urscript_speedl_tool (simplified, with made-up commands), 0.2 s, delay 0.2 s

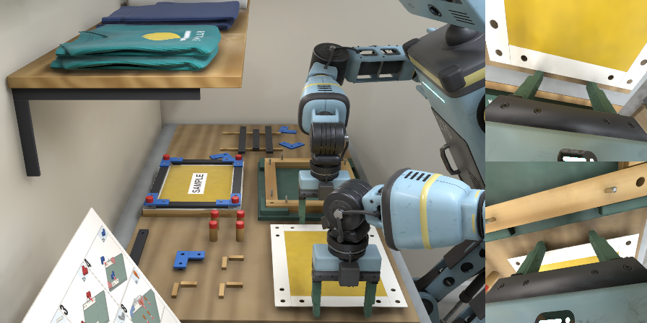R 180 623 1116, 0 100 2, 100 0 -2, 80. L 173 624 796, 0 100 -2, 100 0 -2, 80. Base. Camera 655, 0 39 92, 100 1 0

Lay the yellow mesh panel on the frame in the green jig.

right: speedl(in_tool([0.052, -0.003, -0.143, 0.00, 0.00, 0.00]), a=5)
right: rq_move(69)
left: speedl(in_tool([0.050, -0.001, -0.144, 0.00, 0.00, 0.00]), a=5)
left: rq_move(70)
set_base([0.000, 0.000, 0.00])
